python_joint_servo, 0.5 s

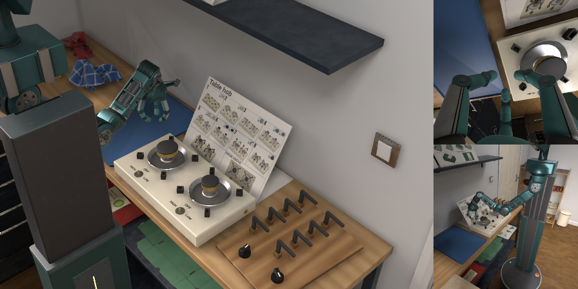R joints 79 36 84 22 -86 150, 217 -512 180, 0 0 -100, -72 69 0, 36, tips 0 -27 152, 23 13 152, -23 13 152. Torso joints 793. Base. Camera -1139 363 1343, 59 -51 -63, -65 -76 0
arm.servo_j([1.387, 0.623, 1.468, 0.386, -1.500, 2.615])
arm.gripper.move(0.036)
arm.move_thumb(0.000, -0.027, 0.152)
arm.move_index(0.023, 0.013, 0.152)
arm.move_middle(-0.023, 0.013, 0.152)
torso.move(0.793)
base.move(0.000, 0.000, 0.000)

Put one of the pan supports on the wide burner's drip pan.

arm.servo_j([1.381, 0.624, 1.464, 0.381, -1.497, 2.618])
arm.gripper.move(0.037)
arm.move_middle(-0.023, 0.014, 0.152)
base.move(-0.113, 0.000, 0.006)
